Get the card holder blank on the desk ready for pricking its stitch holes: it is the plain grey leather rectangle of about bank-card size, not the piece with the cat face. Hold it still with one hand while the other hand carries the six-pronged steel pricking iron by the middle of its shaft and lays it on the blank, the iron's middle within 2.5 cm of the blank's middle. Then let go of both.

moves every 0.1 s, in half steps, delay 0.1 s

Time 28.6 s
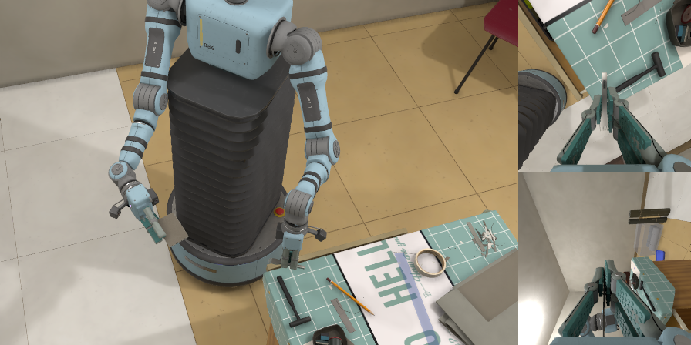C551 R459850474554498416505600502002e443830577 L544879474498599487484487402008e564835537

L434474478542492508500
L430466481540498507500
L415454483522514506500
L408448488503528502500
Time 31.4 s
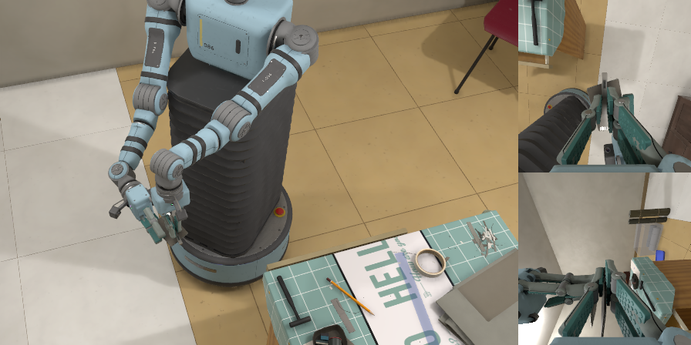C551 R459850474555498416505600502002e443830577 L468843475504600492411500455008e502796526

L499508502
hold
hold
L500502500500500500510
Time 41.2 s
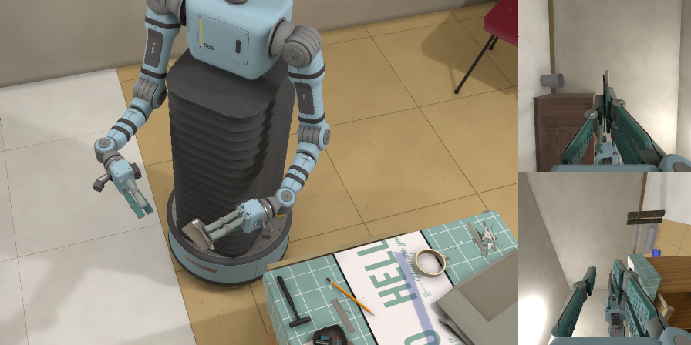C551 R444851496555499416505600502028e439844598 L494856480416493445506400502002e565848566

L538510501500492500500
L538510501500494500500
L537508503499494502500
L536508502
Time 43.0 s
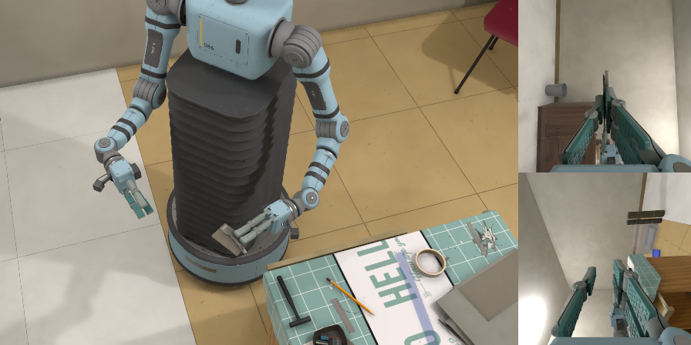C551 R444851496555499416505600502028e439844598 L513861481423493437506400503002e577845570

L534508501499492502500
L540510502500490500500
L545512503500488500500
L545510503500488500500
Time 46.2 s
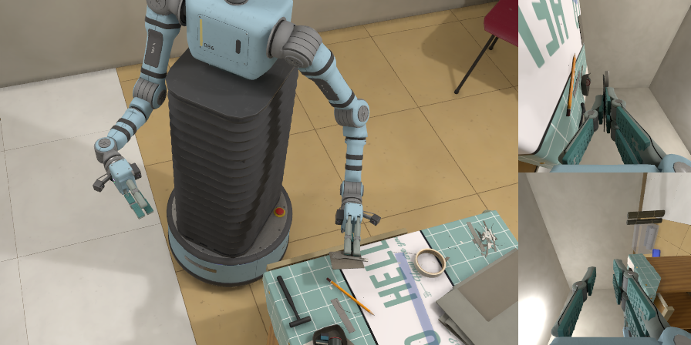C551 R444851496555499416505600502028e439844598 L592881485492495400502400505002e592837580

L546512501503480502500
L546514504504480500500
L546514504504480500500
L547512502504480500500
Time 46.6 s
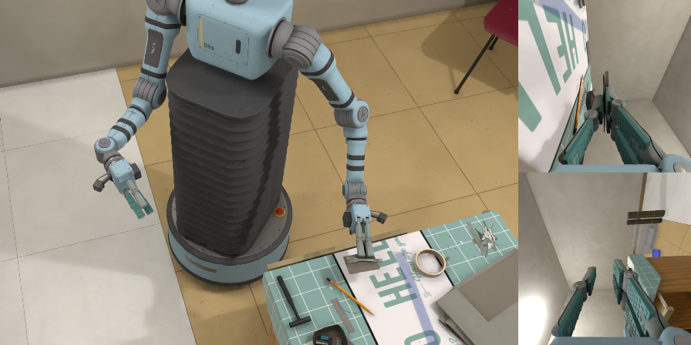C551 R444851496555499416505600502028e439844598 L602884486505498400502400502002e592837579

L546512501503480502500
L546512501504480500500
L546514501504480500500
L543514502504482500500
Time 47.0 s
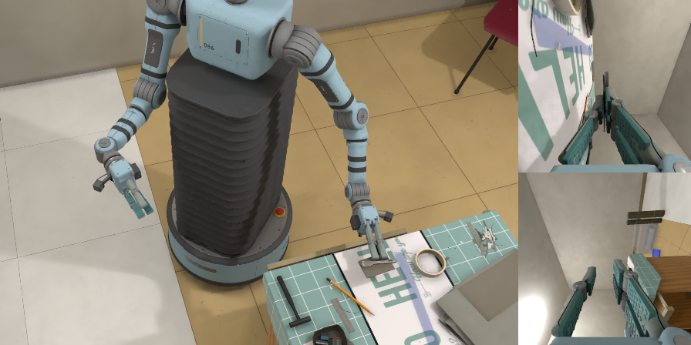C551 R444851496555499416505600502028e439844598 L612887486519501402502400499002e591838577

L536514502506484501500
L528514500508488502500
L520514498508492502500
L513514498509494501500
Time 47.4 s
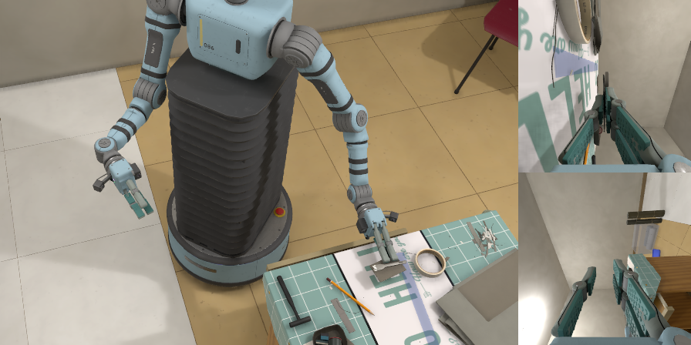C551 R444851496555499416505600502028e439844598 L620890486529506404503400495002e590838575

L505512499511498502500
L503512499512500503500
L501512498511500502500
L500510500511500502500
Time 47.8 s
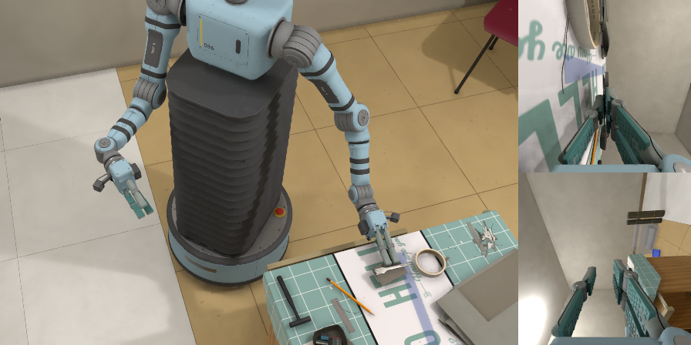C551 R444851496555499416505600502028e439844598 L621892486530513406505401487002e591837575

L500510500510500503500
L500508500510500503500
R499500502 L500508500508500502500
L500506500508500502500
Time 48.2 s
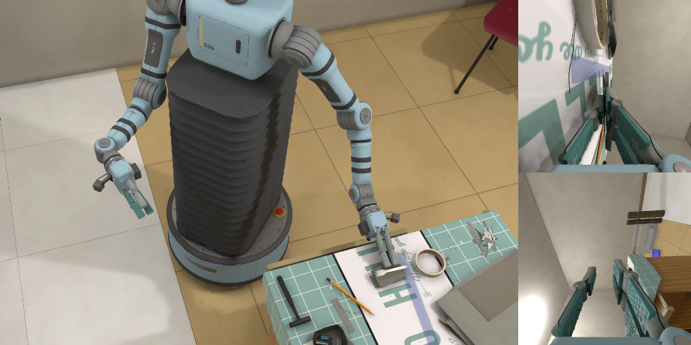C551 R444851496555499416505600502028e439844598 L621895485530521407507402480002e593836575

L500506500510500503500
L498504499510500503500
L500504500508500502500
L500504500508500502500
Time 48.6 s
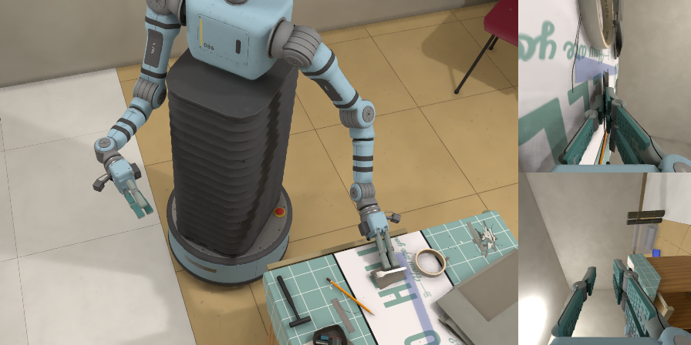C551 R444851496555499416505600502028e439844598 L621896485530528409509404474002e595834576

L500502500508500502500
L500502500506500501500
L500502500503502502500
hold
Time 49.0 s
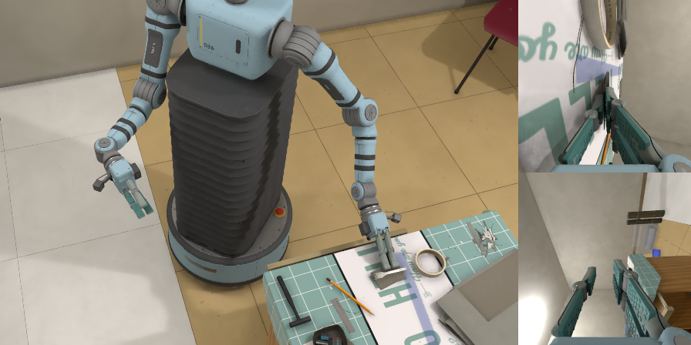C551 R444851496555499416505600502028e439844598 L621897485529532410510405469002e597833576

L500500500502500501500
hold
hold
L500494504503500499510
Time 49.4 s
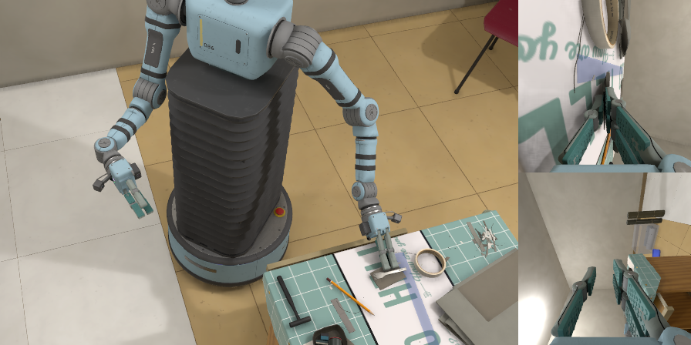C551 R444851496555499416505600502028e439844598 L621897485529534410511406468002e597832576

L499492506506500501507
L498494508508500502500
L496498511510500503500
L496498511510500503500
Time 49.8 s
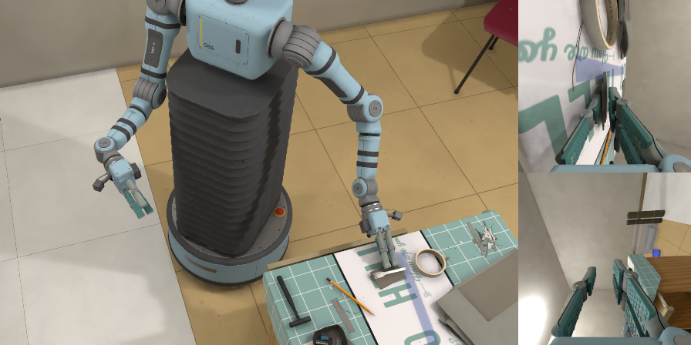C551 R444851496555499416505600502028e439844598 L621896487528538412512407464013e600830577

L496498511510500503500
L495498513511500504500
L494498515511500504500
L493498519511500504500
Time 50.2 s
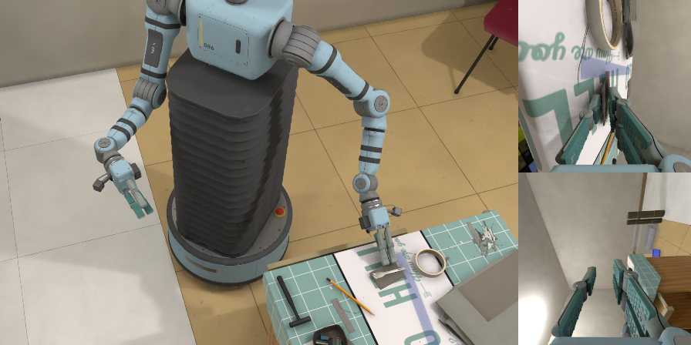C551 R444851496555499416505600502028e439844598 L620895490527546416514411456013e604825579

L492498521511502504500
L492498526510502503500
L492498526
L495498516502500501500
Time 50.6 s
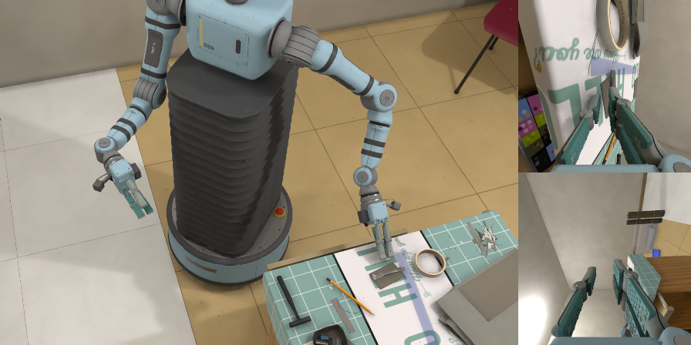C551 R444851496555499416505600502028e439844598 L618895495526553419516415450013e608820580

hold
L500498500
hold
hold
L498490503497500498500
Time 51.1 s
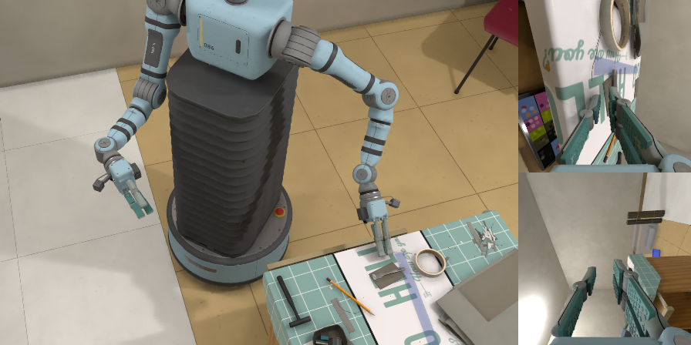C551 R444851496555499416505600502028e439844598 L618895496526553419517415449013e609818581

L498480508493500496500
L496472511489500496500
L495468513488500497500
L497478510491500499500
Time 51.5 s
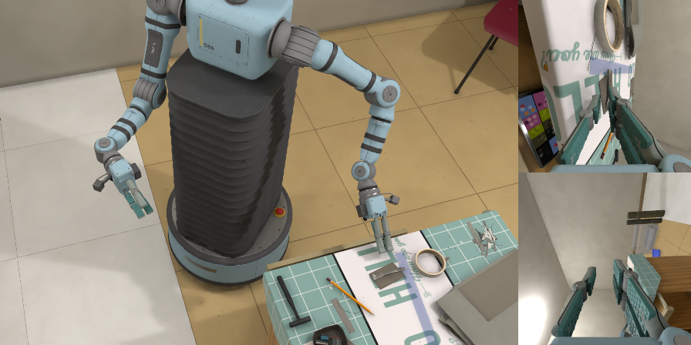C551 R444851496555499416505600502028e439844598 L617891497527549417515413453013e611816582

hold
L498498499498500499500
hold
hold
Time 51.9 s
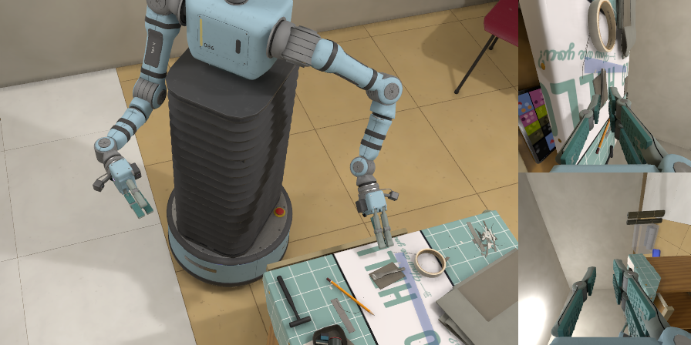C551 R444851496555499416505600502028e439844598 L617888499527546415514411457013e611815583

L498480511490500497540
L495456520481500493540
L490438529473500491540
L488430532469500489535
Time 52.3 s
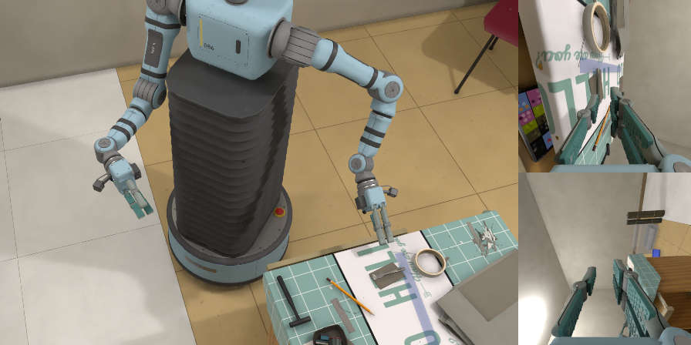C551 R444851496555499416505600502028e439844598 L616884501528540413512408462025e612813585

L491440527473500491500
L495456520478500494500
L497478510
L498492503
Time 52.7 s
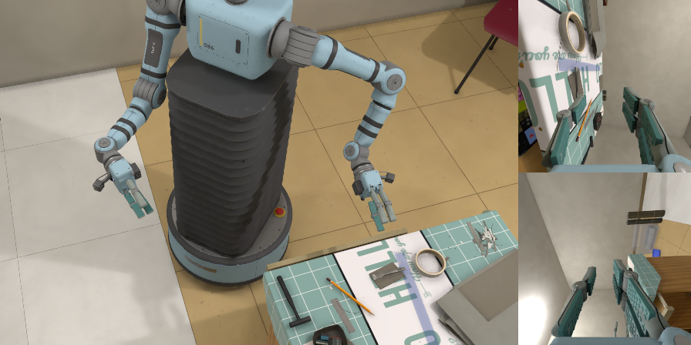C551 R444851496555499416505600502028e439844598 L614872507530522407507402480060e614809589

hold
L500500500498500499500
L500500500
hold
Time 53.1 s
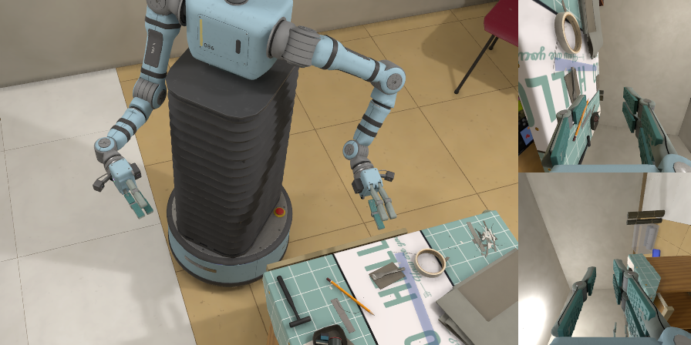C551 R444851496555499416505600502028e439844598 L614871507530520407506402482060e613810590

hold
hold
hold
hold
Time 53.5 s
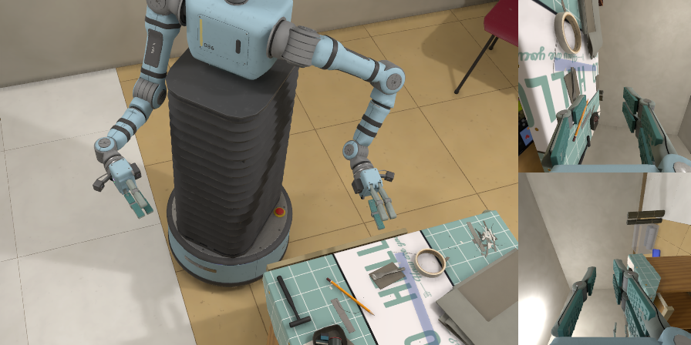C551 R444851496555499416505600502028e439844598 L614871507530519407506402482060e613810590

hold
hold
hold
hold
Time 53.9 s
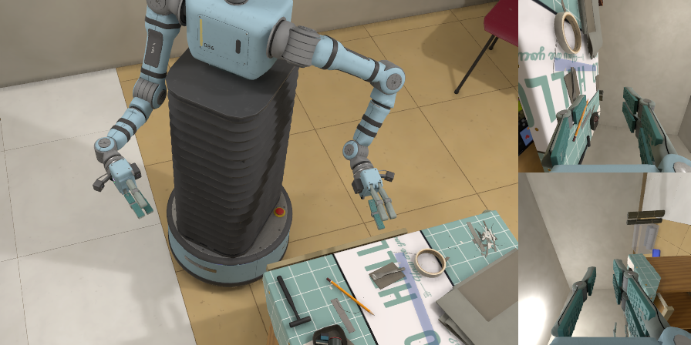C551 R444851496555499416505600502028e439844598 L614871507530519407506402482060e613810590

done
